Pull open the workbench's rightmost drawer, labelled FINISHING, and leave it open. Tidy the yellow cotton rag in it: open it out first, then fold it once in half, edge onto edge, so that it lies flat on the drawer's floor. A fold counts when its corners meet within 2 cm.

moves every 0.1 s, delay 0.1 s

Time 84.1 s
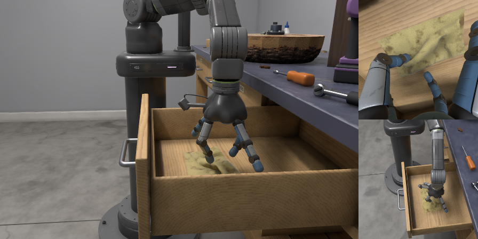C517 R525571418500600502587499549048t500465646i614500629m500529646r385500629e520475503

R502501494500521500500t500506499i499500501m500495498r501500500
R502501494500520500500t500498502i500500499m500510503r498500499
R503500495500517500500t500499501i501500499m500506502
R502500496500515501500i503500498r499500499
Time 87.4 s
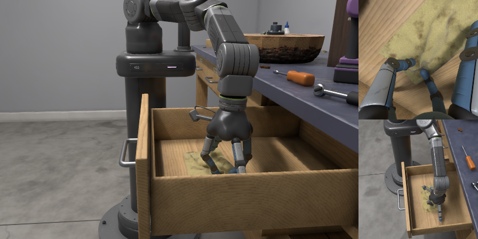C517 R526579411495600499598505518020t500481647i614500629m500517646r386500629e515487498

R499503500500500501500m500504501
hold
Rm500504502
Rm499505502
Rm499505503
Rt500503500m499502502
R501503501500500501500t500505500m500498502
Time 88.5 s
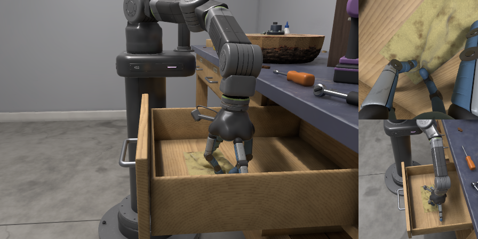C517 R527579412493600498598507518011t500487647i614500629m501513646r385500629e515488498

R502503501500500501500t500505500m500497501
R502503502t500506500m500497501
R502503502t500505500m500497501
Rt500501499m500496500
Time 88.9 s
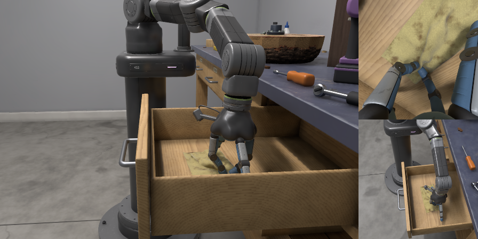C517 R528578412492600498598508518001t500492648i614500629m500509646r385500629e515488498

Rm500495500
R501503501t500508496m500494497r501500501
R500503501t500515493i497500502m500487492r505500504
Rt500520489i494500505m500480486r506500505
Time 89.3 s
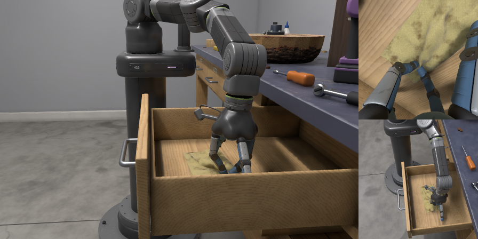C517 R528578412492600498598508518000t500491648i614500630m500507647r386500629e515488498

Rt500520488i494500505m500478485r506500505
Ri494500505r506500505
Ri494500505r506500505
Ri493500505r507500505
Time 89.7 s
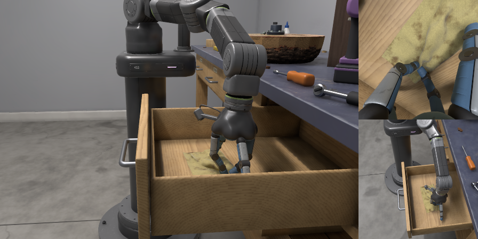C517 R528578412492600498598508518000t500492648i608500635m500508647r392500635e515488498

R500499500i494500504r507500504
R499495500r504500503
R498491501500500499500i496500502r505500503
R495486500501500498500i496500502r505500503
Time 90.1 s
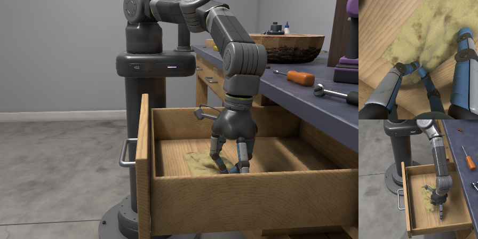C517 R528578412492600499598508518000t500492648i600500640m500508647r399500640e515487499

R493483500501500496500i496500502r502500501
R490483498502501495500i495500503r502500501
R491486499502501494500i495500502
R494491499i496500502r502500501
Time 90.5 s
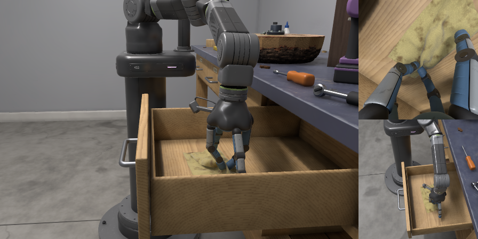C517 R526572412497600500598503517000t500492648i595500643m500508647r404500643e516482499

hold
R499499500i497500501r502500501
hold
hold
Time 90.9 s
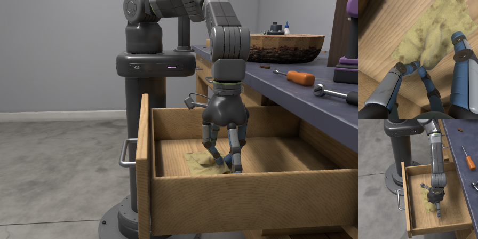C517 R524570412500600501599500517000t500492648i591500645m500508647r405500643e515481498

Rr501500500
R500500500500500498500
R500502499501499493500r502500500
R499503499502499489500r503500501
R498504499503499486500r503500501
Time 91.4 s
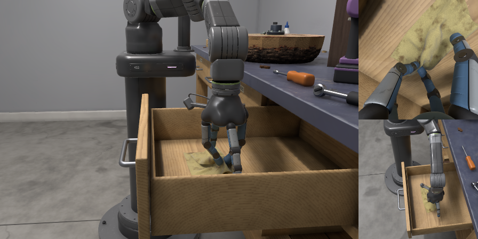C517 R524571412504600501598495518000t500492648i589500645m500508647r408500644e514479497

R498505499502500488500
R496511499
R497514500500500499500
R499514500498500506500
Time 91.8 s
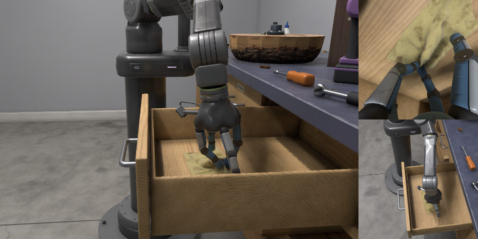C517 R524573411517599503597483517000t500492648i589500645m500508647r410500645e511480495

R502511500497500511500
R504508501497500513500
R504506501498500511500
R502503501498500507500
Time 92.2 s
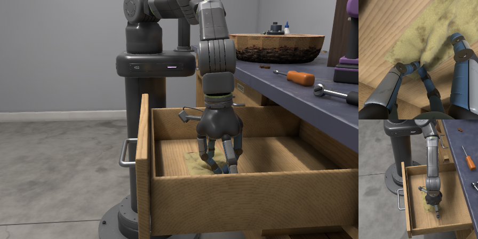C517 R524577411505600500598495518000t500492648i589500645m500508647r410500645e514484497

R501501500
hold
hold
hold
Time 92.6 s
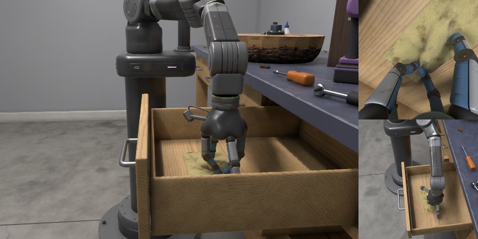C517 R524578411500600499598500518000t500492648i589500645m500508647r410500645e515485498

Rt500519489m500479486
Rt500513492i507500497m500485490r494500497
Rt500502496i514500492m500497496r483500491
Rt500494499i521500487m500505500r480500488
Rt500493499m500507500r485500490
Rt500493500i511500492m500508501r490500492
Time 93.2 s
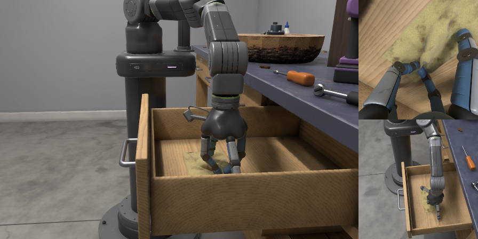C517 R524578411500600499598500518004t500489646i606500636m500510645r393500636e515485498

Rt500497500i506500495m500504501
hold
hold
Rt500501500m500499500r499500499
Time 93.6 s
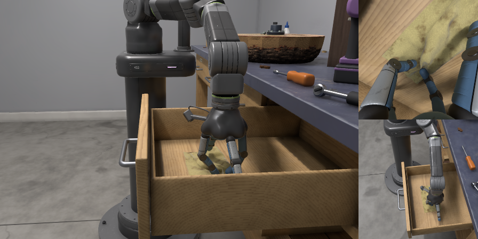C517 R524578411500600499598500518014t500485646i614500630m500515647r386500630e515485498

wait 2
Rt500504500m500495500
R501501500
Rt500504500m500495500
Rt500504501m500494500
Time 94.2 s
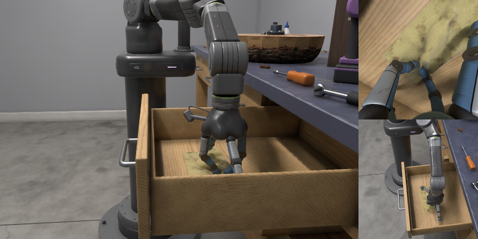C517 R525578411500600499598500518006t500489646i614500629m500511647r386500629e515485498

Rt500504501m500494500
Rt500505500m500494500
Rt500507499m500492501
Rt500508499m500491501
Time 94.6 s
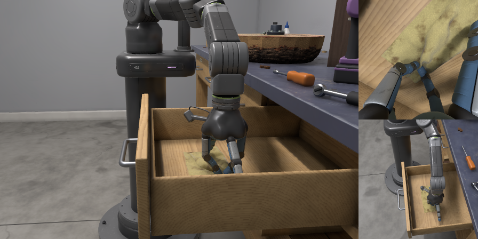C517 R525578411500600499598500518000t500492648i614500629m500508649r386500629e514485498

Rt500507497m500491496
Rt500514492i497500503m499481491r504500503
Rt500519488i494500505m499473486r506500505
Rt500521488m499471485r506500505
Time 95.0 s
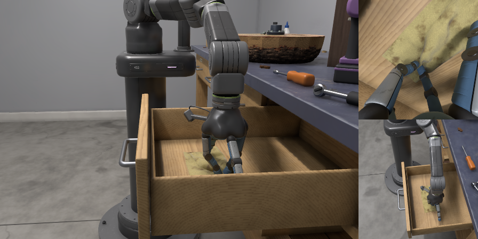C517 R525577411500600499598500518000t500491650i612500632m500505651r389500632e515485498

Rt500521488i494500505r506500505
Ri494500505r506500505
Ri493500505r507500505
Rr507500504
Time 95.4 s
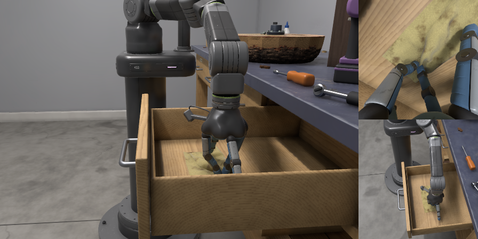C517 R525578411500600499598500518000t500492649i604500638m501505651r396500638e514485498

Rr507500504
Ri496500503m499471484r507500504
Ri495500503r507500504
Ri496500502r506500503
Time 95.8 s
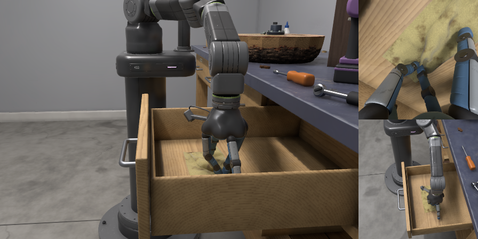C517 R525578411500600499598500518000t500492649i600500640m501505651r403500642e514485498

Ri499500500r504500502
Ri499500501r503500501
R499498500i496500502r503500501
R498493500i497500501
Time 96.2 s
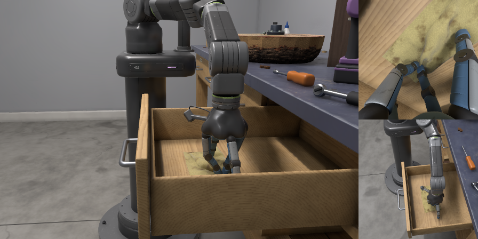C517 R525578411500600499598500518000t500492649i598500642m501505651r409500644e514485498

R497489500i501500499
R497488499i499500500
R498492499i497500501
hold
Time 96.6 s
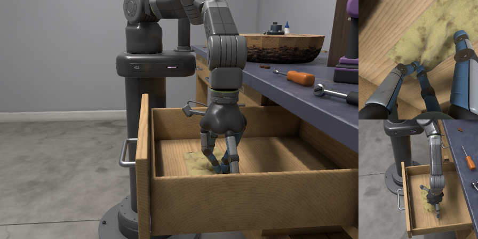C517 R524574411500600499598500518000t500492649i593500644m501505651r410500645e515482498

Ri496500501
hold
hold
R498495499500501503500
R495491499500502506500
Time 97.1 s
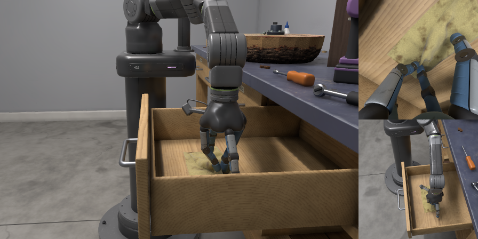C517 R523573411500600499598501518000t500492649i589500645m501505651r410500645e515482498

R492489498500502508500
R490491498499503509500
R488495497499503509500
R488498497499503508500
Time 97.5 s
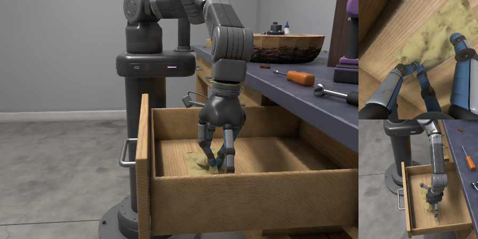C517 R520570410491600499598509515000t500492649i589500645m501505651r410500645e515482498

R491500498499502506500
hold
hold
hold
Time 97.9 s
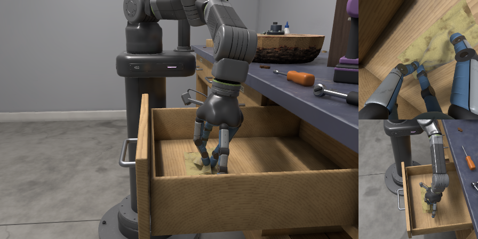C517 R517570410484599499598516513000t500492649i589500645m501505651r410500645e515484498

R496504498
R493507497
R491510497500500499500
R493511497
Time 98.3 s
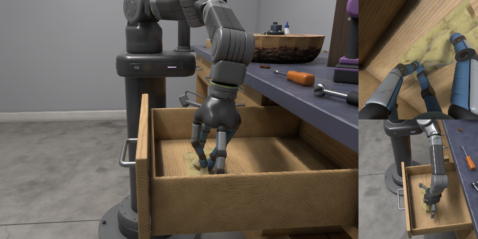C517 R516571409484599499598516512000t500492649i589500645m501505651r410500645e515485498

R494513498500500498500
R496512498
R498508499
hold
